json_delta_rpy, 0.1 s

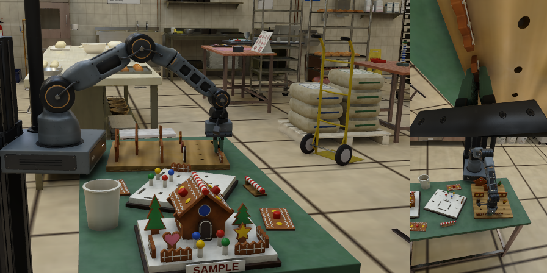R 602 149 43, 1 0 -100, -99 -10 -1, 8. Base. Camera 551 -1713 559, 0 97 -25, 100 0 1

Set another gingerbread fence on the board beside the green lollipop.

{"arm": {"position": {"x": 0.0, "y": 0.0, "z": 6.5}, "grip": 0.07}}
